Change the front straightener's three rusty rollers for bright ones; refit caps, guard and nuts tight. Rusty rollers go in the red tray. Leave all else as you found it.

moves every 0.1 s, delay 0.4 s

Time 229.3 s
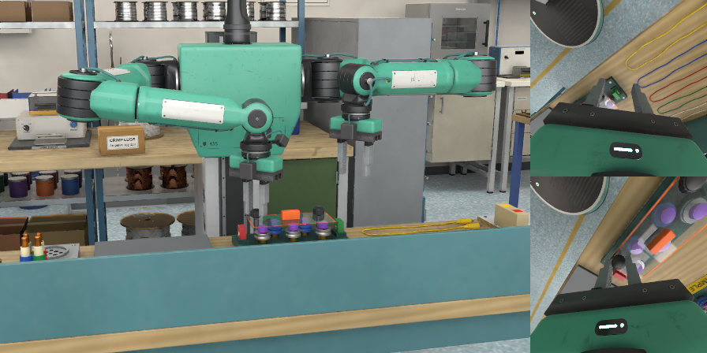C514 R496613619500600500583500444025e403546615 L552595640500600499584500446050e631542690

hold
hold
R499501501500500500510
R499501501500500500508
hold
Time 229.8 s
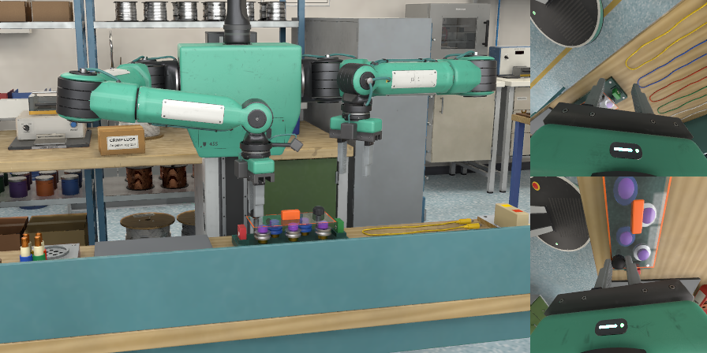C514 R496613619500600500536500407025e403546615 L552595640500600499584500446050e631542690

hold
R499499501500496499500
R499499501500477499500
R499499501500456500500e500497500
R499499501499445500500
R500499501499443500500
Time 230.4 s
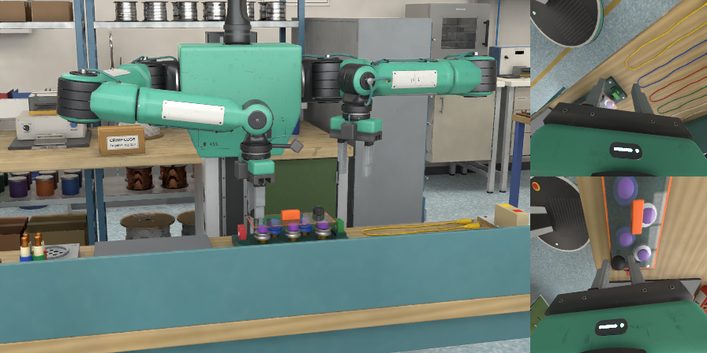C514 R496613619500600500537500407033e403547615 L552595640500600499584500446050e631542690

R499498501500442500500
R499499501500443500500
R499499501500443500500e501500500
R499500501500443500500
R499499501500442500500
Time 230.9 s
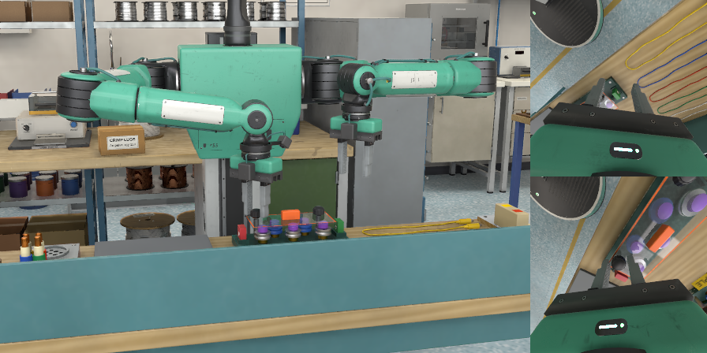C514 R496613619500600500593500463033e403546615 L552595640500600499584500446050e631542690

R499499501500443499500e499498500
R499499501500443499500
R499499500500443500500
R499500501500443500500
R499499501500442500500
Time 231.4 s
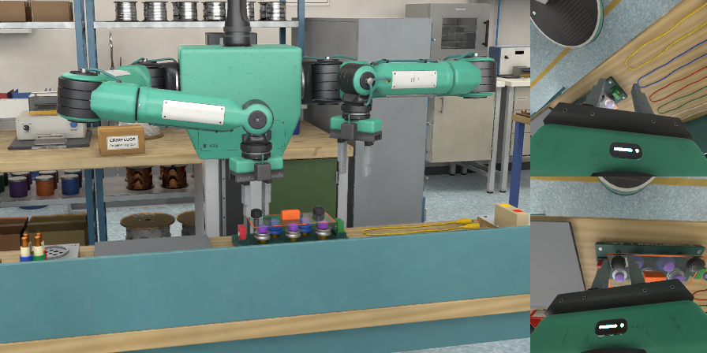C514 R496613619500600500579500561033e403546615 L552595640500600499584500446050e631542690

R499499501500443500500
R499499501500443500500e499498500
R499499501500443499500
R499499501500442499500
R499498500500442500500
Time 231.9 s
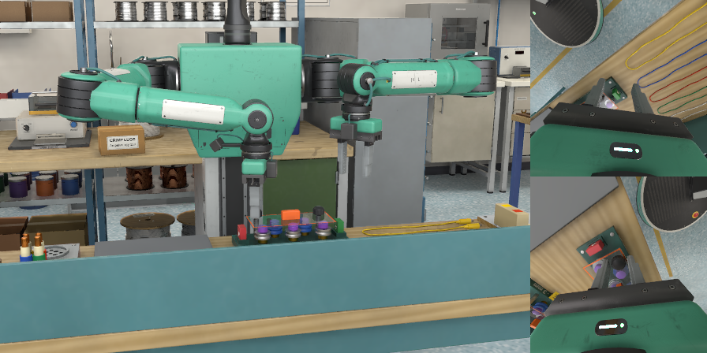C514 R496613619500600500489500599033e404546615 L552595640500600499584500446050e631542690

R499499501500443500500
R499499501500443500500e501499500
R499500501500443500500
R499499501499443500500
R499499501500443500500e500499499
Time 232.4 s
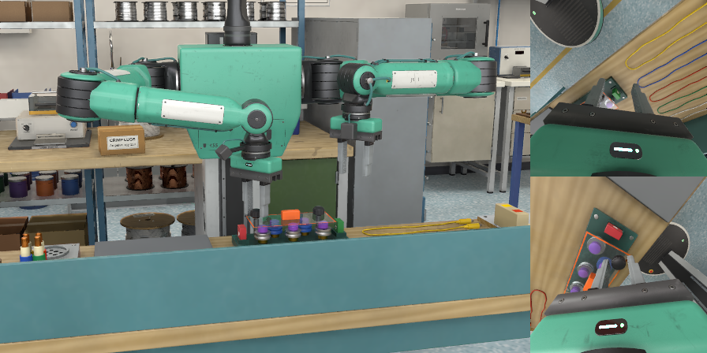C514 R496613619500600500409500542033e403546615 L552595640500600499584500446050e631542690

R499499501500443500500
R499499501500443500500
R499501501500443500500
R499499500500446500500
R499499501500465500500
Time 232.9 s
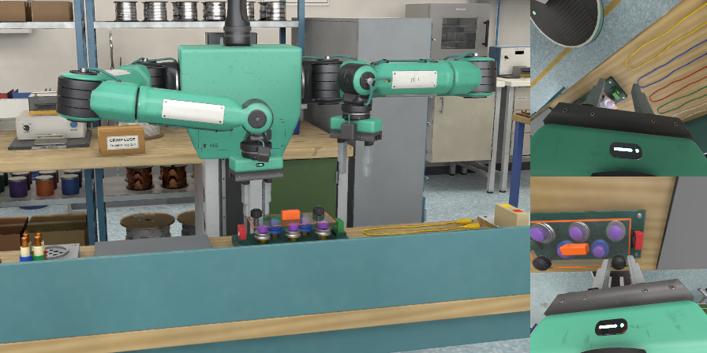C514 R496612619500600500417500444033e403545615 L552594640500600499584500446050e631541690

R499499501500486500500
hold
hold
R499499501500500499467
hold
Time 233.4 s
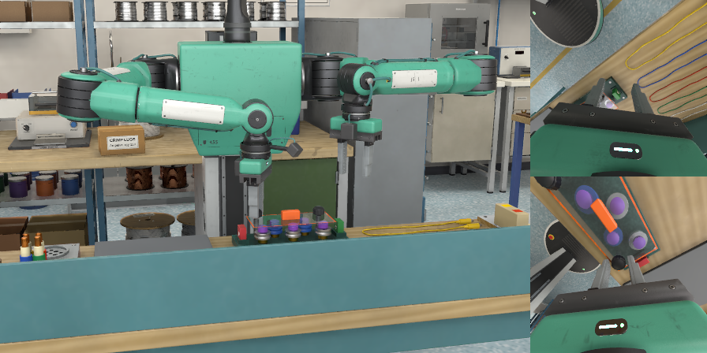C514 R496613619500600500483500401033e403546615 L552595640500600499584500446050e631541690

hold
hold
R499499501500504500500
R499499501500523500500
R499499501500544500500
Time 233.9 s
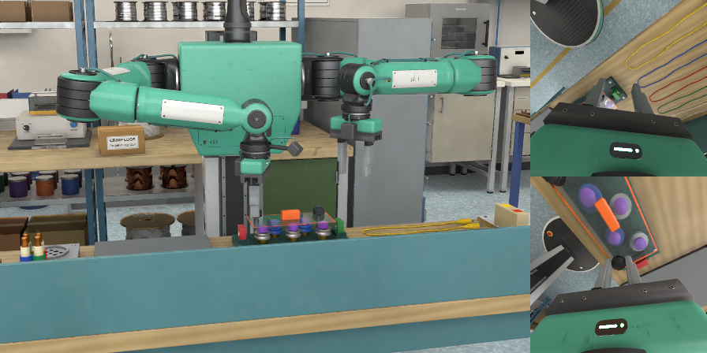C514 R496613619501600500485500401025e403546615 L552595640500600499584500446050e631541690

R499499501500555500500
R499499501500557500500
R499499501500558500500
R499499501500557500500e500500500
R499499501500557500500
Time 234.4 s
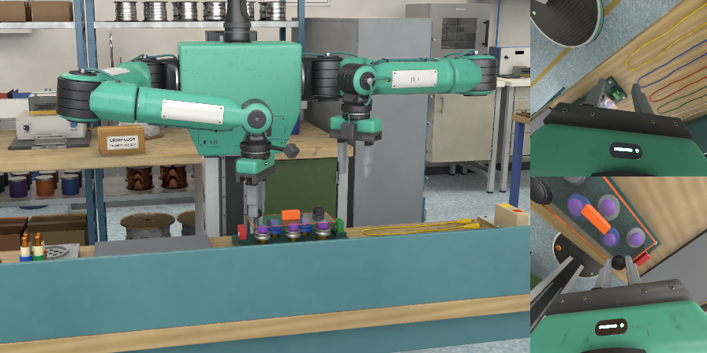C514 R496613619500600500447500415025e403547615 L552595640500600499584500446050e631541690

R499499501500557500500
R499499501500558500500
R499499501500558500500
R499499501500557500500e501501499
R499499501500557500500
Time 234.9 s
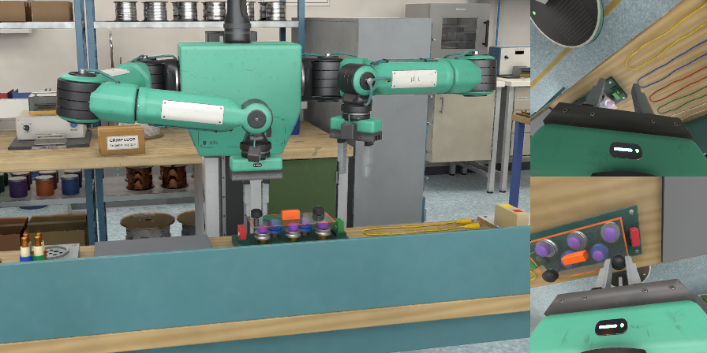C514 R496613619500600500400500502025e403547615 L552595640500600499584500446050e631542690

R499499501500558500500
R499499501500558500500e500501499
R499499501500558500500
R499499501500557500500
R499499501500557499500
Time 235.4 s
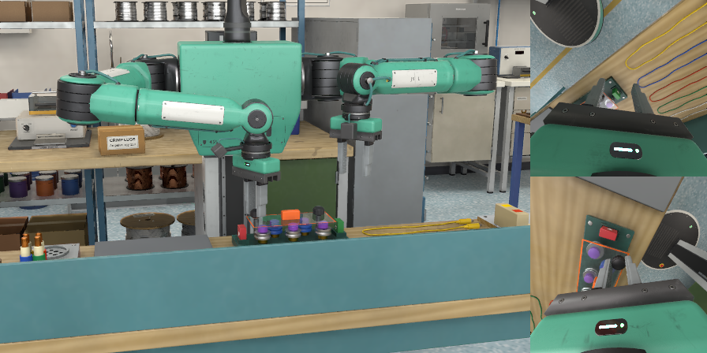C514 R496613619500600499450500587025e403548615 L552595640500600499584500446050e631541690

R499499501500557499500e500500500
R499499501500557500500
R499499501500557500500
R499499501500558500500
R499499501500558500500
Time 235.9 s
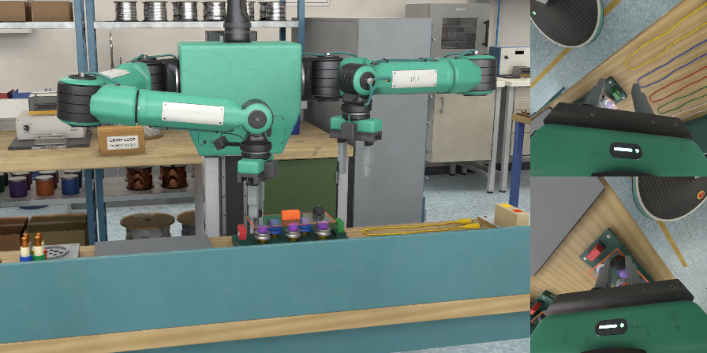C514 R496613619500600500549500587025e403548615 L552595640500600499584500446050e631541690

R499499501500557500500
R499499501500557499500
R499499501500558500500e499502500
R499499501500558500500
R499499501500557500500
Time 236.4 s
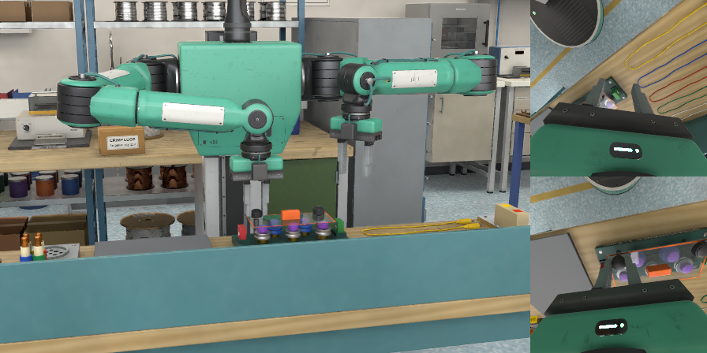C514 R496613619500600500600500503025e403550615 L552595640500600499584500446050e631541690

R499499501500553500500e499502500
R499499501500535500500
R499499501500514500500
hold
hold
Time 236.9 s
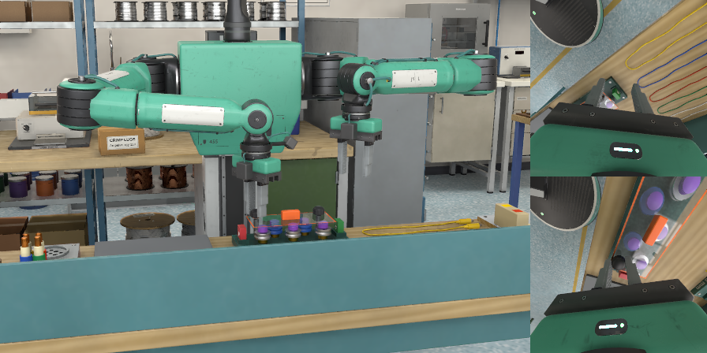C514 R496613619500600500555500416025e403551615 L552595640500600499584500446050e631541690

R499499501500500500510
R499499501500500500508
hold
hold
R499499501500496500500
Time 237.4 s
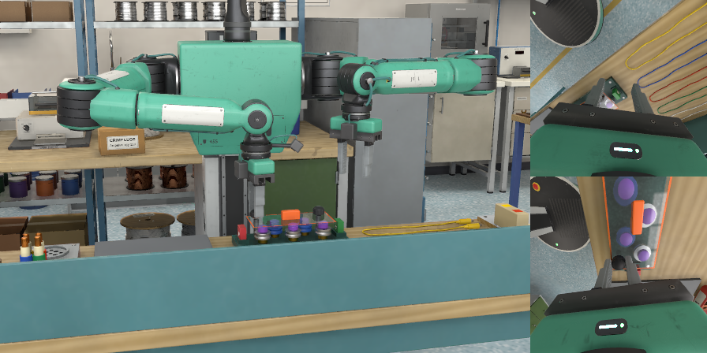C514 R496613619500600500536500407025e403550615 L552595640500600499584500446050e631541690

R499499501500477500500
R499499501500456500500
R499500501500445499500
R499500501500443499500e499498500
R499499500499443500500
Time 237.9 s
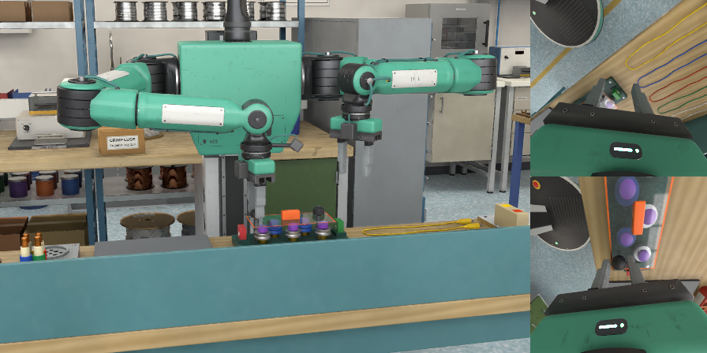C514 R496613619500600500548500412033e403550615 L552595640500600499584500446050e631541690

R499498500499443500500
R499499501500443500500
R499499501500443500500
R499499501500442500500e500496499
R499499501500442499500
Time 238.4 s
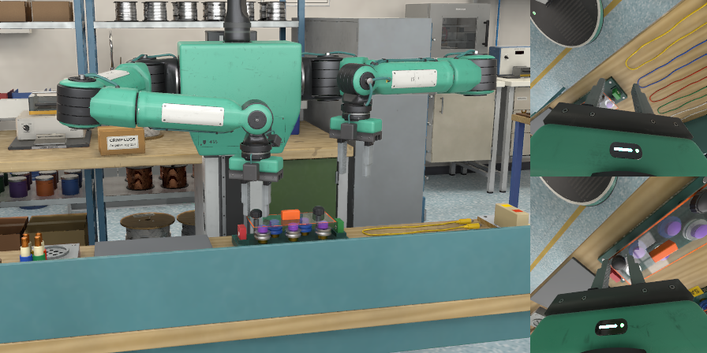C514 R496613619500600500600500493033e403549615 L552595640500600499584500446050e631541690

R499499501500443500500
R499499501500443500500
R499500501500443500500
R499500501500443500500
R499499501500443500500e500497500
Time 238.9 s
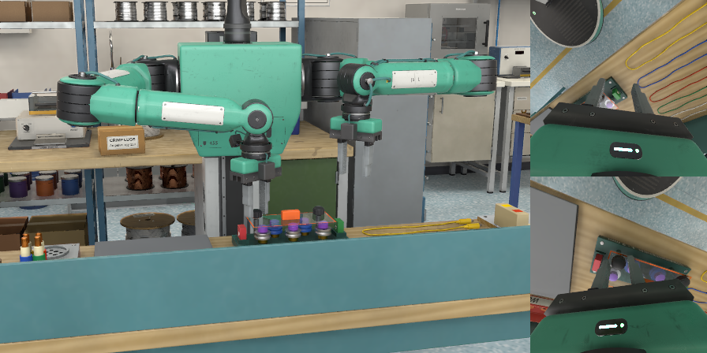C514 R496613619500600500557500582033e403548615 L552595640500600499584500446050e631542690

R499499501500442500500
R499499501500442500500
R499499501500443500500
R499499501500443500500
R499499501500443500500
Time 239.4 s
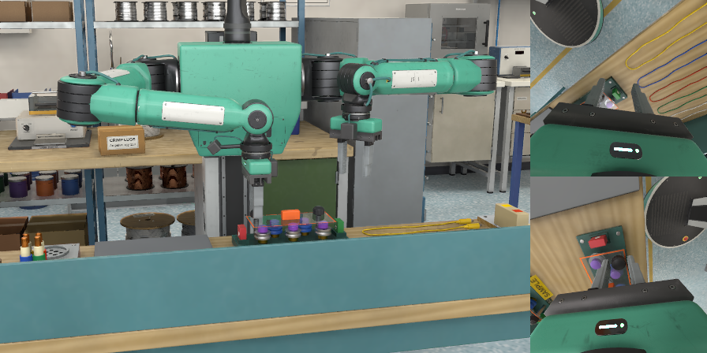C514 R496613619500600500459500591033e403547615 L552595640500600499584500446050e631541690

R499499501500443500500e500497500
R499499501500443500500
R499499501500443500500
R499499501500442500500
R499499500500443500500
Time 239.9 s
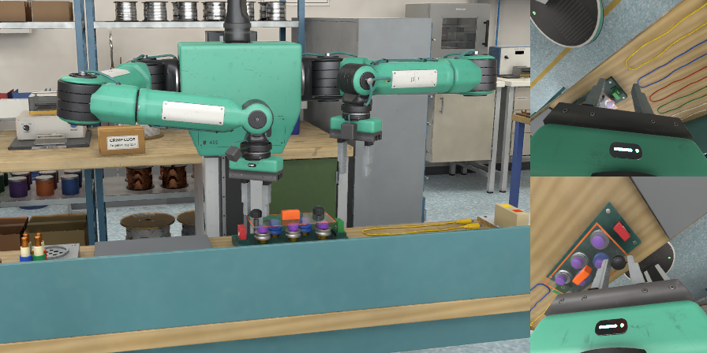C514 R496613619500600500403500523033e403548615 L552595640500600499584500446050e631541690

R499499500500443500500
R499499501500443500500e501497500
R499499501500446500500
R499499501500465500500
R499500501
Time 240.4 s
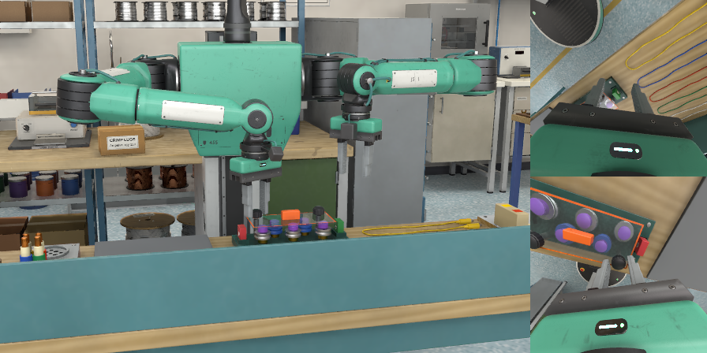C514 R496613619500600500438500421033e403547615 L552595640500600499584500446050e631541690

hold
hold
R499499501500500500467
hold
hold
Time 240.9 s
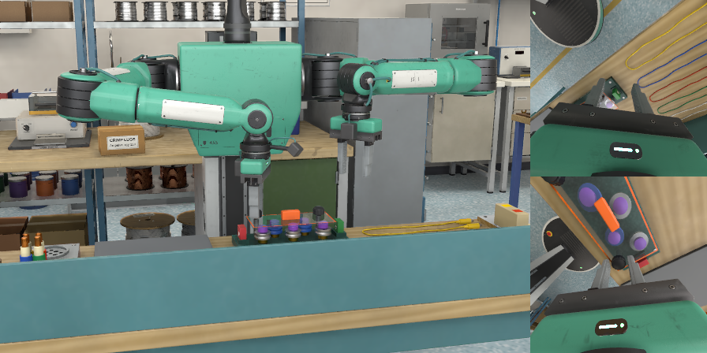C514 R496613619500600500485500401033e403546615 L552595640500600499584500446050e631541690

hold
R499499501500504500500
R499499501500523500500
R499499501500544500500
R499499501500555500500
R499499501500557500500
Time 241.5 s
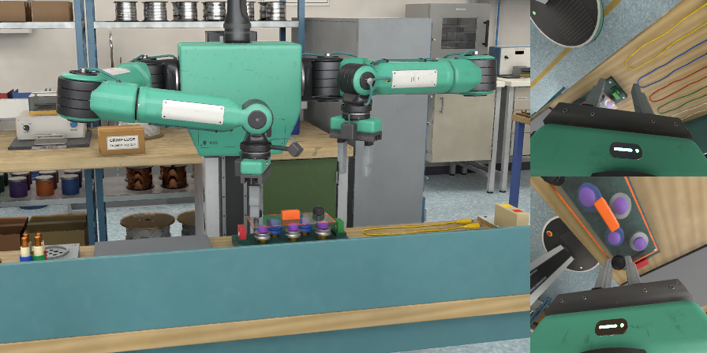C514 R496613619500600500484500401024e403546615 L552595640500600499584500446050e631541690

R499499501500557500500
R499499501500557500500e500499500
R499499501500558500500
R499499501500558500500
R499499501500557500500
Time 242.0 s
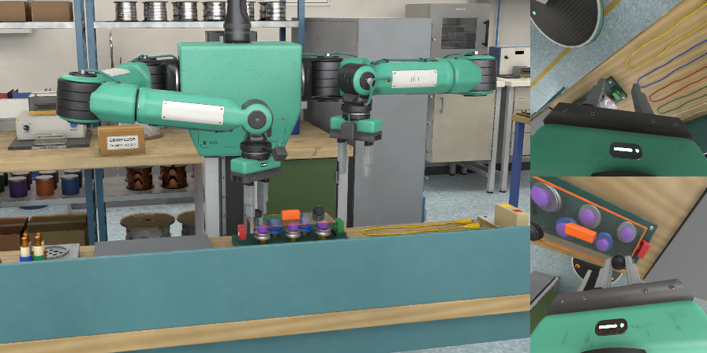C514 R496613619500600500417500444024e403547615 L552595640500600499584500446050e631541690

R499499501500557500500
R499499501500558500500
R499499501500558500500
R499499501500557500500e501500499
R499499501500557500500
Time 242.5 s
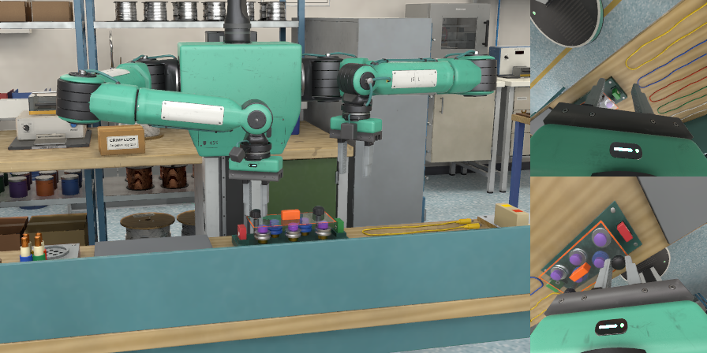C514 R496613619500600500409500542024e403548615 L552595640500600499584500446050e631542690

R499499501500558500500
R499499501500558500500
R499499501500557500500e501500499
R499499501500557500500
R499499501500557500500
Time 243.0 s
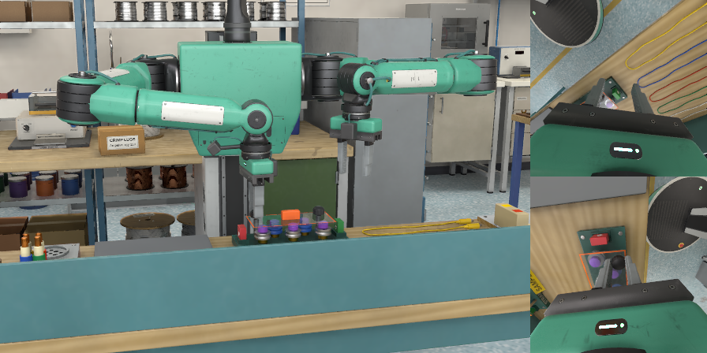C514 R496613619500600500489500599024e403548615 L552595640500600499584500446050e631541690

R499499501500557500500
R499499501500558500500
R499499501500558500500
R499499501500558500500e499502500
R499499501500557500500
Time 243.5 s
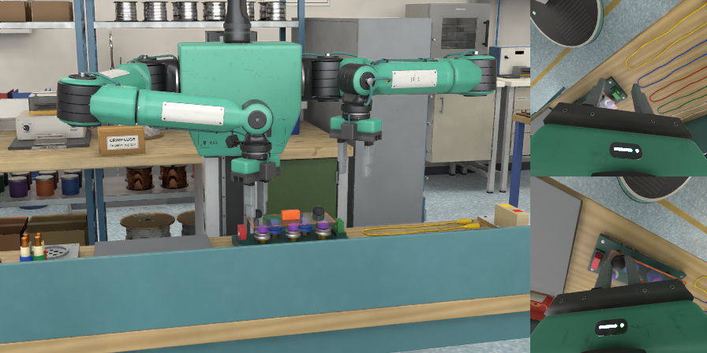C514 R496613619500600500579500561024e403549615 L552595640500600499584500446050e631541690

R499499501500557500500
R499499501500557499500e501501500
R499499501500557499500
R499499501500554500500
R499499501500535500500
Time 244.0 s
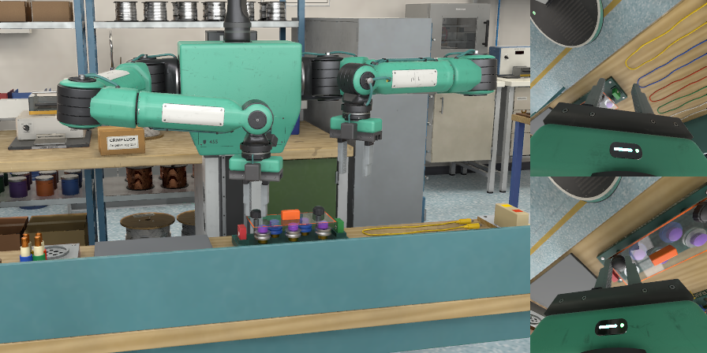C514 R496613619500600500593500463024e403550615 L552595640500600499584500446050e631541690

hold
R499499501500502500500
hold
R499499501500500500510
R499499501500500500509
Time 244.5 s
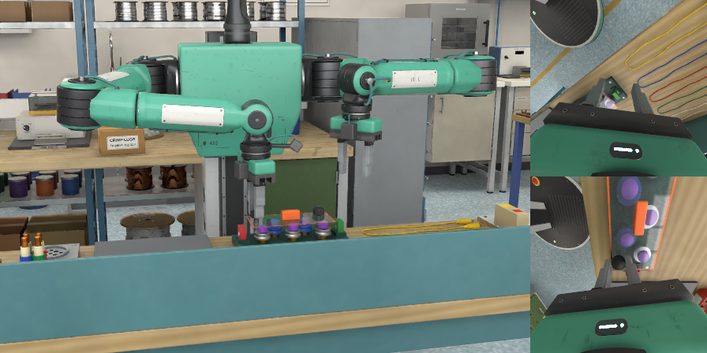C514 R496613619500600500537500407024e403550615 L552595640500600499584500446050e631542690

hold
hold
R499499501500496500500
R499499501500477500500
R499499501500456500500
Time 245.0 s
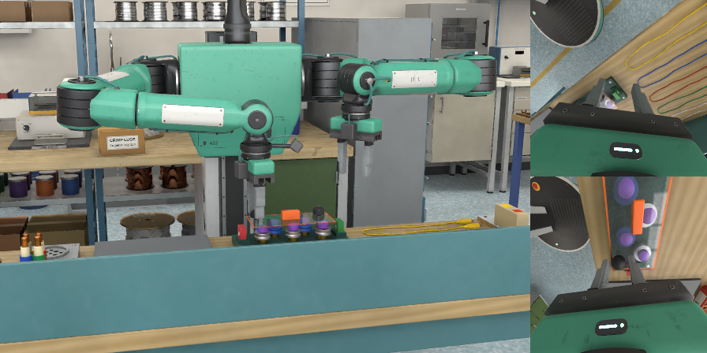C514 R496613619500600500536500407033e403550615 L552595640500600499584500446050e631542690

R499500501500445500500
R499500501500443499500e501496500
R499499501500443499500
R499498501500443500500
R499500501500443500500
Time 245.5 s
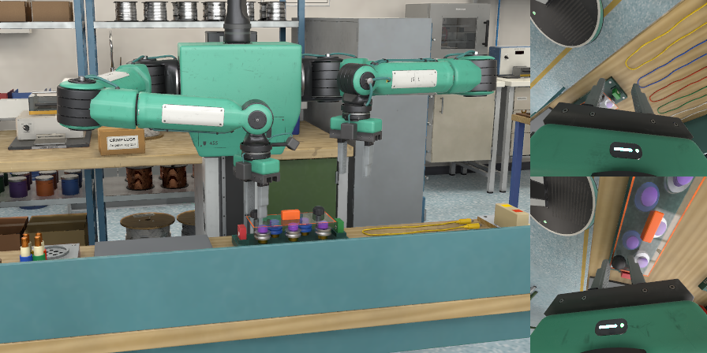C514 R496613619500600500578500437033e403550615 L552595640500600499584500446050e631542690

R499500500500443500500
R499499501500443499500
R499499501500443499500
R499499501500443500500e500496499
R499499501499443500500
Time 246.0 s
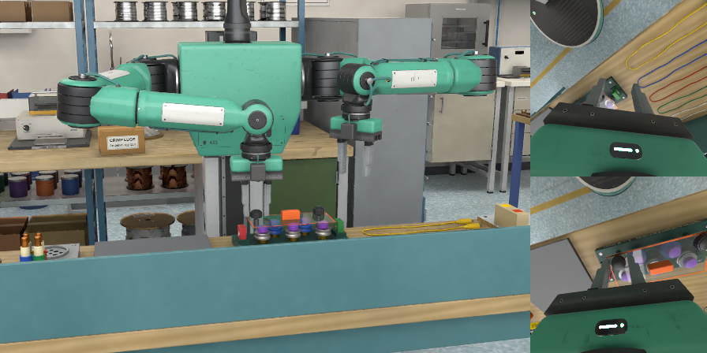C514 R496613619500600500597500524033e403549615 L552595640500600499584500446050e631541690

R499499501499443500500
R499499501500443500500
R499499501500443500500
R499499501500443500500
R499500501500442500500e500498500
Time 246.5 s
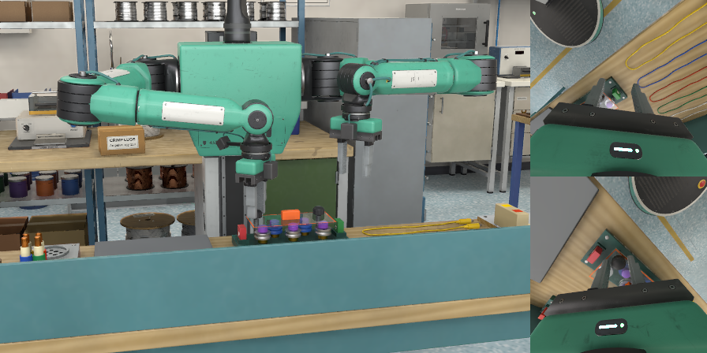C514 R496613619500600499520501598033e403548615 L552595640500600499584500446050e631541690

R499499501500442500500
R499499501500442500500
R499499501500443500500
R499499501500443500500
R499499501500443500500
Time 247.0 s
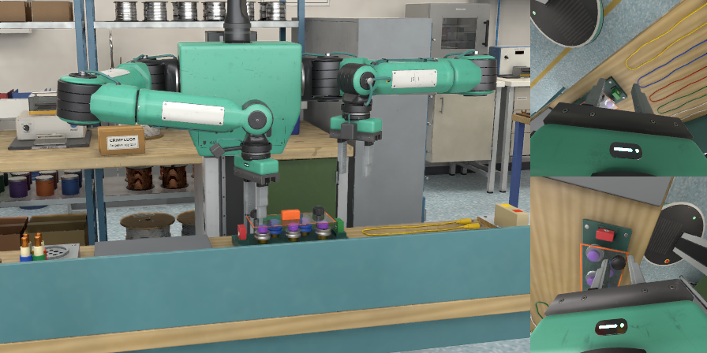C514 R496613619500600499426500567033e403547615 L552595640500600499584500446050e631541690

R499499501500443500500e500497500
R499499501500443500500
R499499501500443500500
R499500501500442500500
R499499500500443500500
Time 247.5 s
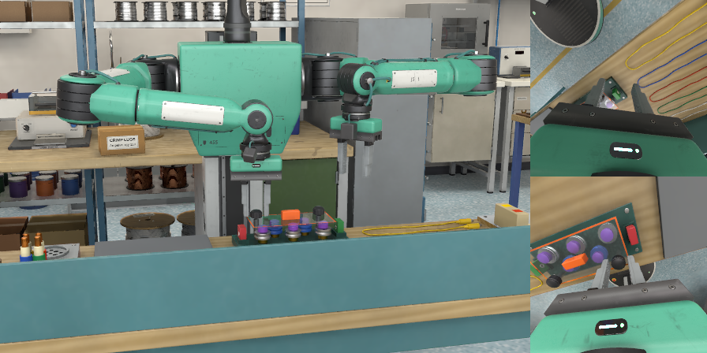C514 R496613619500600500404500472033e403547615 L552595640500600499584500446050e631541690

R499499500500447500500
R499499501500466500500
R499499501500486500500
hold
hold
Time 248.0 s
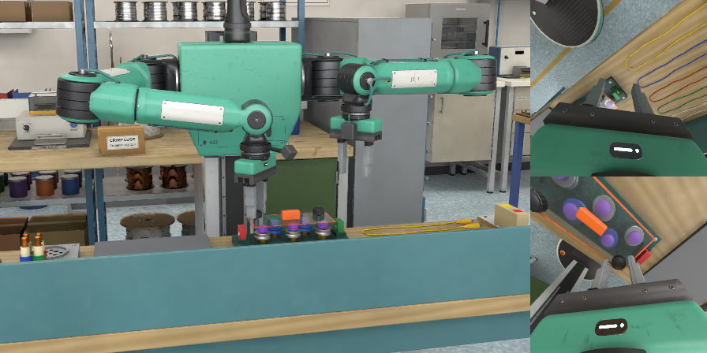C514 R496613619500600500473500404033e403547615 L552595640500600499584500446050e631541690

R499500501499500500467
hold
hold
hold
R499499501500504500500
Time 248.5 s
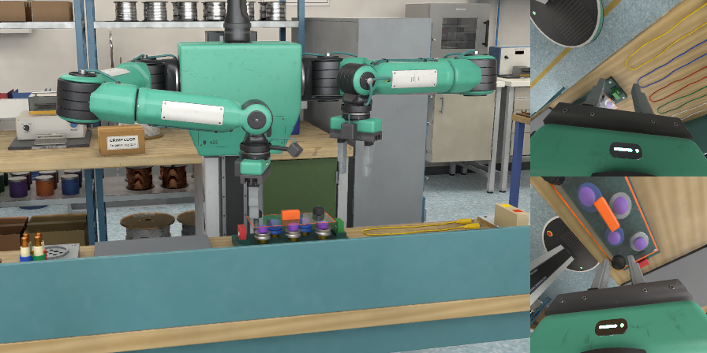C514 R496613619500600500485500401024e403547615 L552595640500600499584500446050e631541690

R499499501500523500500e501498500
R499499501500544500500
R499499501500555500500
R499499501500557500500
R499499501500557500500
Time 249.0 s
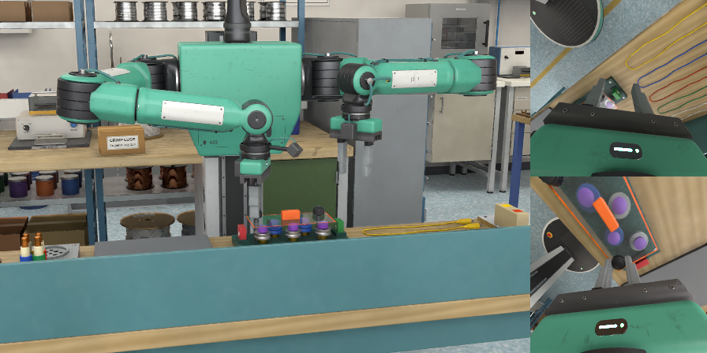C514 R496613619500600500473500404024e403546615 L552595640500600499584500446050e631542690

R499499501500558500500
R499499501500558500500e501500499
R499499501500557500500
R499499501500557500500
R499499501500557500500
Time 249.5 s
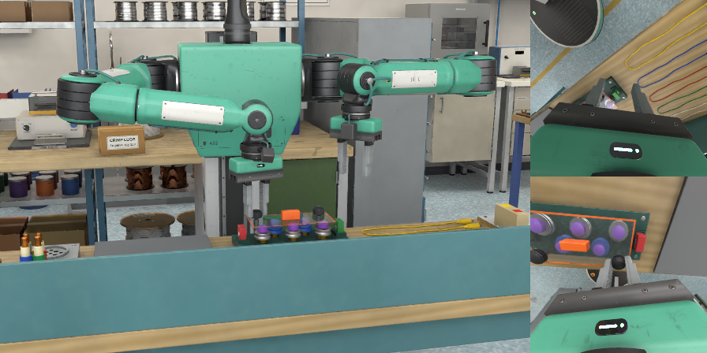C514 R496613619500600500404500472024e403547615 L552595640500600499584500446050e631542690

R499499501500557500500e500501499
R499499501500557500500
R499499501500558500500
R499499501500558500500
R499499501500557500500e500500499
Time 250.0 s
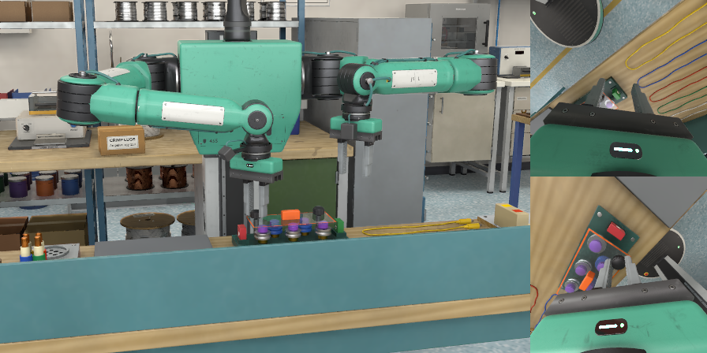C514 R496613619500600500420500560024e403548615 L552595640500600499584500446050e631541690

R499499501500557500500
R499499501500558500500
R499499501500557500500
R499499501500557500500
R499499501500558500500
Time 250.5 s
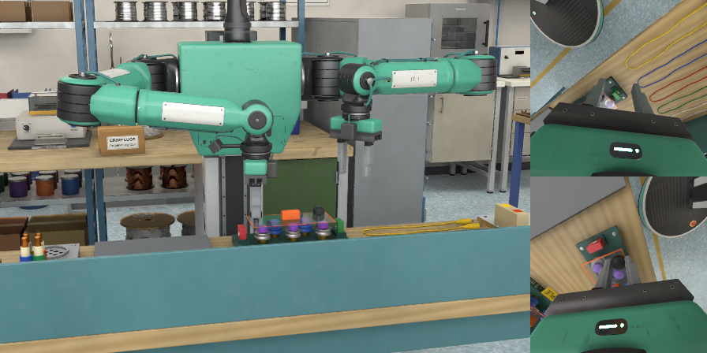C514 R496613619500600500520500598024e403548615 L552595640500600499584500446050e631541690

R499499501500557500500
R499499501500557500500e499501500
R499499501500557500500
R499499501500558500500
R499499501500558500500
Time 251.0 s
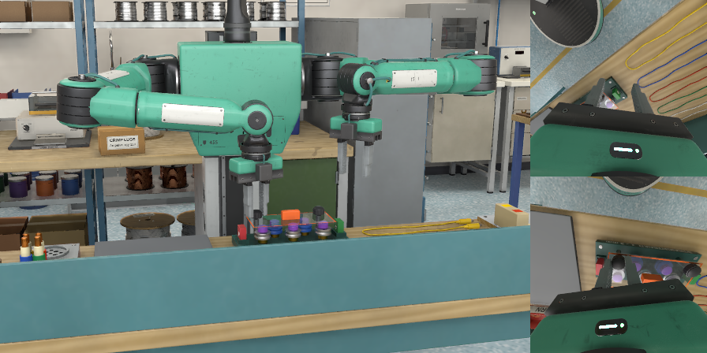C514 R496613619500600500594500533024e403550615 L552595640500600499584500446050e631541690

R499499501500558500500e500502500
R499499501500557500500
R499499501500553500500
R499499501500535500500
hold
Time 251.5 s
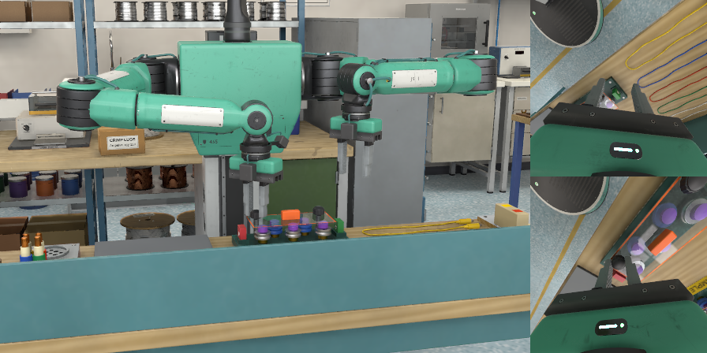C514 R496613619500600500577500436024e403551615 L552595640500600499584500446050e631541690

hold
hold
R499499501500500500510
R499499501500500500509
hold
